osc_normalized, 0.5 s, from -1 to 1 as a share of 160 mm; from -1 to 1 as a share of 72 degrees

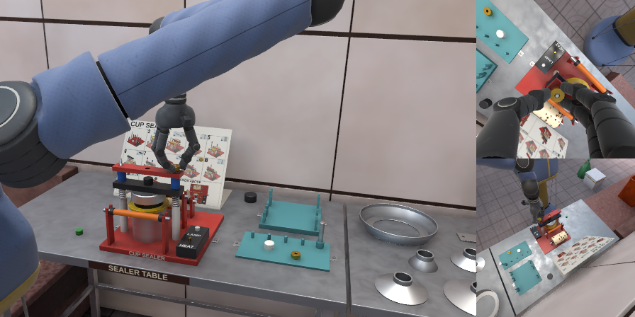R 600 -295 260, 0 0 -100, -64 77 0, 14, tips 0 -19 177, 15 17 178, -15 18 178. Base. Camera -452 -700 659, 93 20 -32, 22 -97 4

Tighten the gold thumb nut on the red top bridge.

[-0.011, -0.001, 0.003, 0.003, 0.004, -0.705, 1.00, 0.000, 0.000, 0.000, 0.000, 0.000, 0.000, 0.000, 0.000, 0.000, 0.000, 0.000, 0.000]
